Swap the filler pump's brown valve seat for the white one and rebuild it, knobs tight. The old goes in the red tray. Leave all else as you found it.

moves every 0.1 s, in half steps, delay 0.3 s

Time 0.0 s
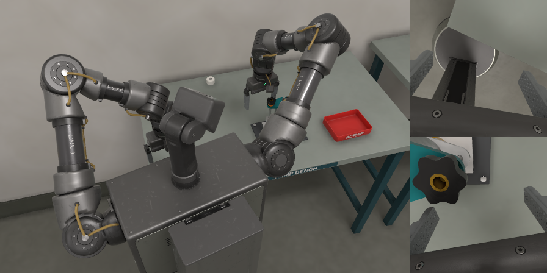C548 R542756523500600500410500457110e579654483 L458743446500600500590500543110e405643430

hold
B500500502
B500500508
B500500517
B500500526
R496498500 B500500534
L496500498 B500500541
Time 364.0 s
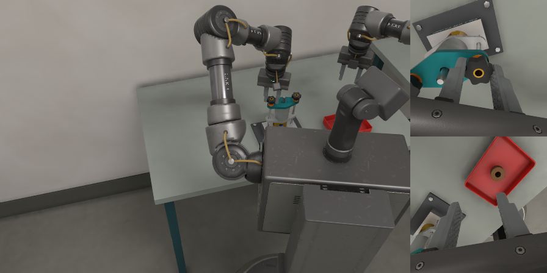C548 R625736531500600500591500458046e653653474 L551744513500600500413500549031e499646487

L498504499500622500500
L498504499500624500500e503498499
L498504499500624500500e499504502
L498504499500624500500
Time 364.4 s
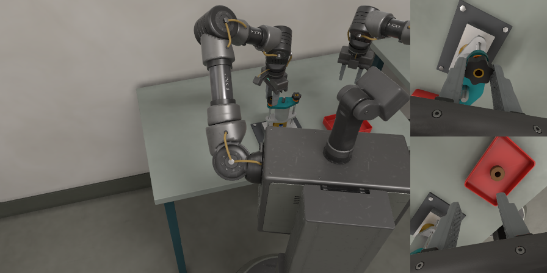C548 R625736531500600500591500458046e653653474 L551744513500600500468500595031e499647487

L498504499500624500500e501502503
L500504500500622500500e501504503
L500504500500616500500
L500504500500576500500
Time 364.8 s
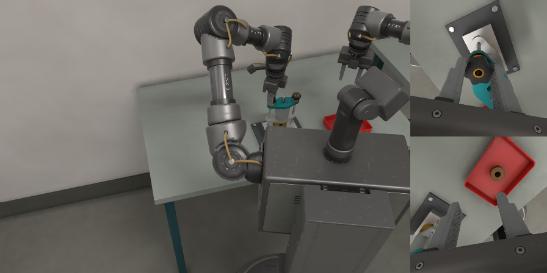C548 R625736531500600500591500458046e653653474 L551744513500600500559500581031e500646487

L500504500500534500500
hold
hold
L500504500500500500514
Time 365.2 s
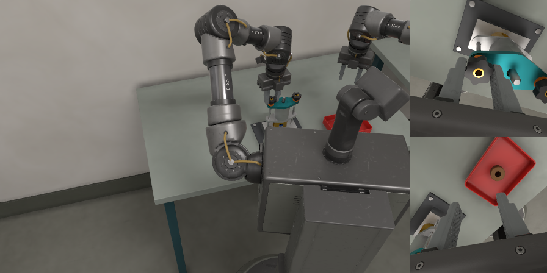C548 R625736531500600500591500458046e653653474 L551744513500600500595500531031e500646486

hold
hold
hold
L498498499500492500500
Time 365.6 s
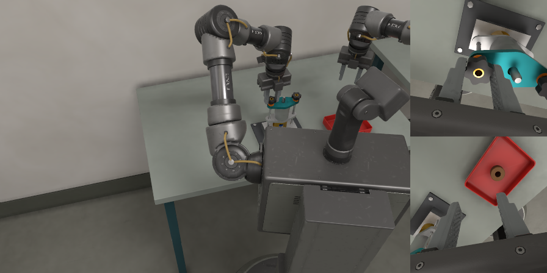C548 R625736531500600500591500458046e653653474 L551744513500600500596500528033e500646486

L498498499500452500500
L500500500500410500500
L502500501500384500500
L500500500500380500500
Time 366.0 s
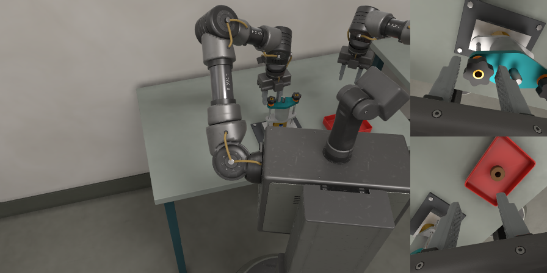C548 R625736531500600500591500458046e653653474 L550745513500600500595500530045e500646486

L500498500500376500500e491512509
L498500499500378500500
L500500500500378500500
L501500498500378500500
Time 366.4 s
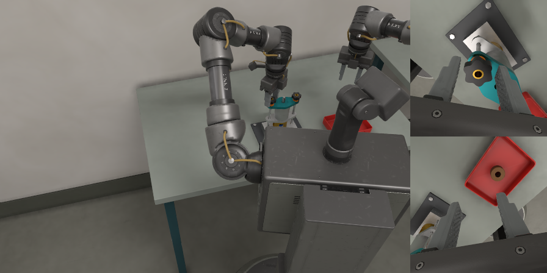C548 R625736531500600500591500458046e653653474 L550744513500600500553500585045e498650489

L500500500500378500500e493514508
L500500500500378500500
L500500500500378500500
L501500498500378500500
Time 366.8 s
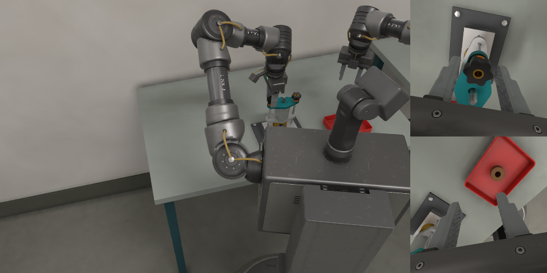C548 R625736531500600500591500458046e653653474 L551744513500600500472500596045e496653491

L500500500500378500500e497512505
L500500500500378500500
L498500499499378502500e503498499
L500498500500378500500e504494497
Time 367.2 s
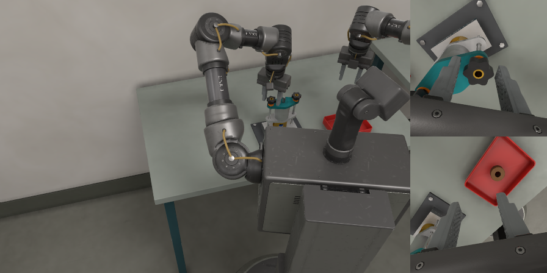C548 R625736531500600500591500458046e653653474 L550744513500600500409500542045e494656492

L500498500500380500500
L500500500500378500500e498506504
L500500500500378500500e503496499
L500498500500380500500
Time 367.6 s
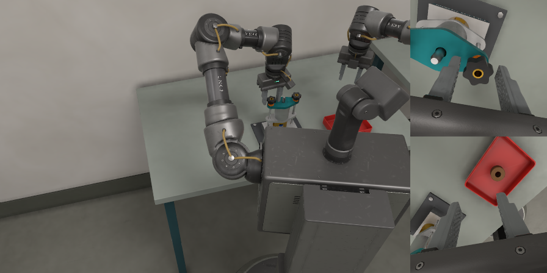C548 R625736531500600500591500458046e653653474 L550744513500600500408500460045e495656493

L501500498500378500500e499506502
L501500498500376500500e501496498
L500500500500378500500e503490495
L500498500500380500500
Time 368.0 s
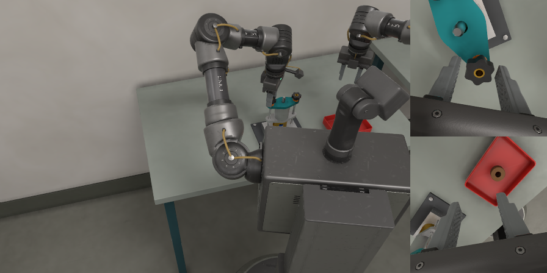C548 R625736531500600500591500458046e653653474 L550744513500600500478500402045e494657493

L498500499498380499500
L500500500500386500500e495508504
L500500500500424500500
L501500498500470500478
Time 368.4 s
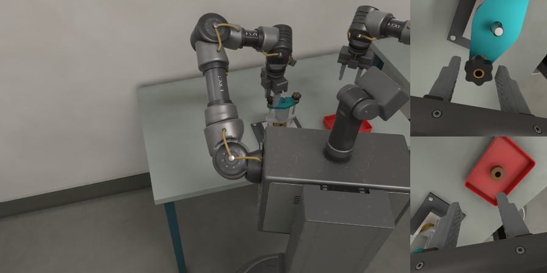C548 R625736531500600500591500458046e653653474 L550744513500600500559500419045e494658493

hold
L500500500500500500500
hold
hold
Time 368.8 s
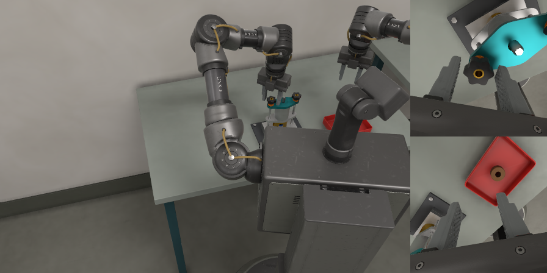C548 R625736531500600500591500458046e653653474 L550744513500600500588500452043e494658493

hold
L500500500500508500500
L500500500500548500500e501488494
L500500500500590500500
L500500500500614500500
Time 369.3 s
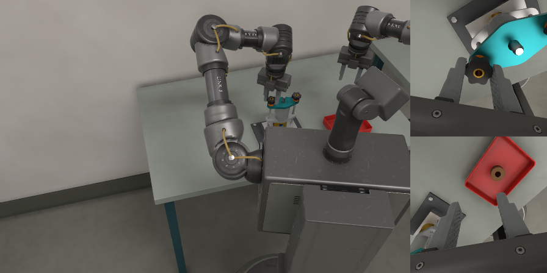C548 R625736531500600500591500458046e653653474 L550744513500600500588500452031e494658493

L500500500500622500500e506482489
L500500500500622500500
L500500500500622500500
L500500500500622500500e507484490
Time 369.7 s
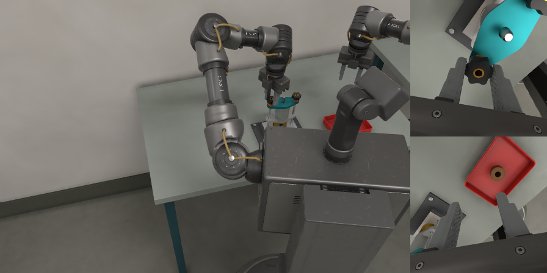C548 R625736531500600500591500458046e653653474 L550744513500600500553500415031e495656492

L500500500500622500500
L500500500500620500500
L500500500500622500500e510482490
L500500500500624500500
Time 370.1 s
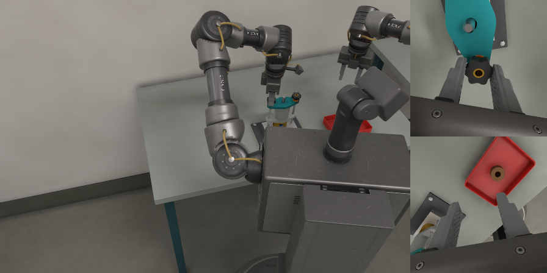C548 R625736531500600500591500458046e653653474 L550744513500600500472500404031e496653490

L500500500500622500500
L500500500500622500500e510482490
L500500500500622500500
L498500499500624500500e502496496
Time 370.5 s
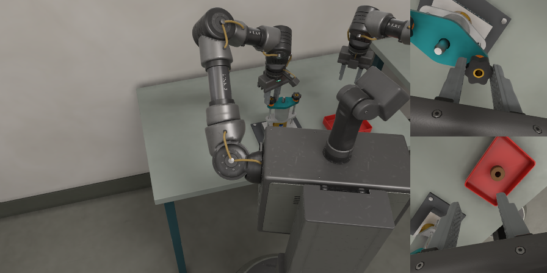C548 R625736531500600500591500458046e653653474 L550744513500600500410500457031e498649488

L498500499500622500500
L498500499500622500500
L498500499500620500500e498504504
L498500499500622500500
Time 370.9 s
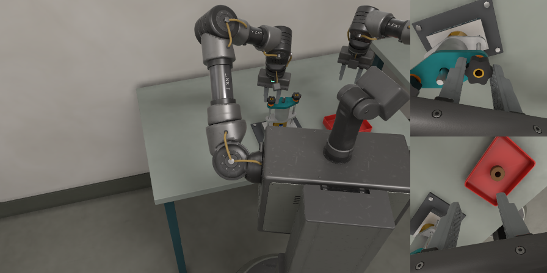C548 R625736531500600500591500458046e653653474 L551744513500600500408500539031e499647487

L498500499500622500500
L498500499500624500500e499502502
L498500499500622500500
L498500499500622500500e497502501
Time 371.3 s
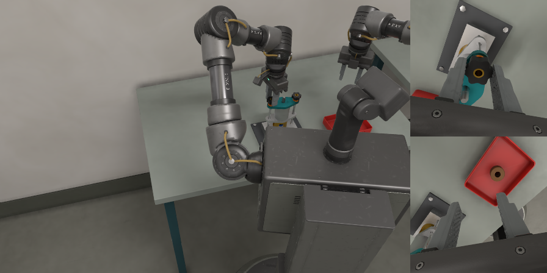C548 R625736531500600500591500458046e653653474 L551744513500600500468500595031e499647487

L498500499500620500500e499502502
L498500499500622500500
L500500500500616500500
L500500500500574500500
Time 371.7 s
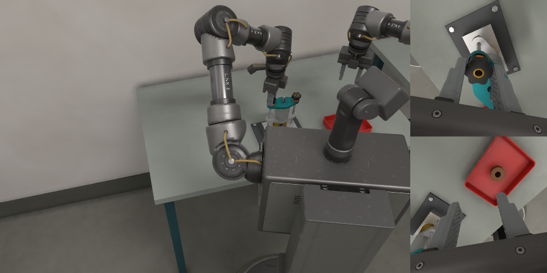C548 R625736531500600500591500458046e653653474 L551744513500600500559500581031e499647487

L500500500500532500500
L500500500500506500500
hold
hold
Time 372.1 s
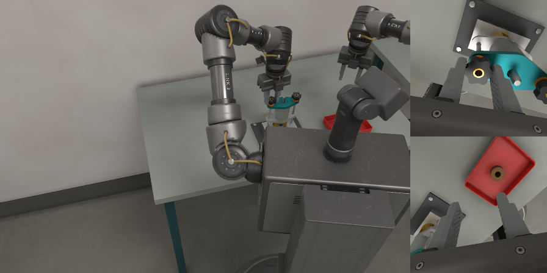C548 R625736531500600500591500458046e653653474 L551744513500600500595500531031e500646486

L500500500500500500514
hold
hold
hold
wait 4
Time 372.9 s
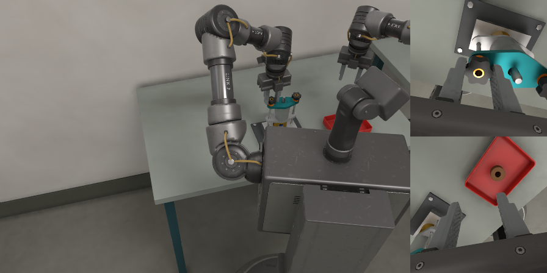C548 R625736531500600500591500458046e653653474 L551744513500600500596500528040e500646486

L498500499500474500500
L498500499500430500500
L500500500500394500500
L502500501500382500500e491514509
